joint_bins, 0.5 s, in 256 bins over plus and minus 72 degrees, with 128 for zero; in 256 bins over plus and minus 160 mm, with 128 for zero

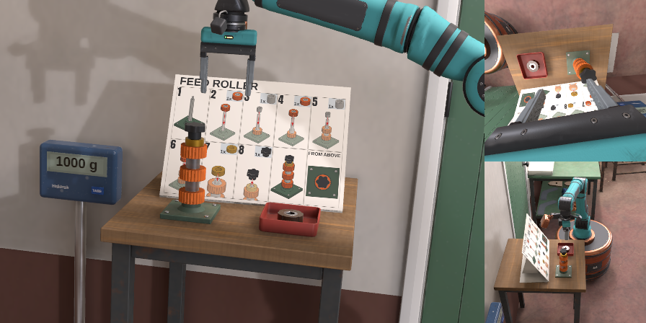R joints -12 22 56 0 101 72, 842 170 282, 1 0 -100, 86 51 0, 80. Base. Camera -6 1515 528, 49 -83 -24, -85 -52 6

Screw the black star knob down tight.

128 128 128 128 128 127 185 128 128 128
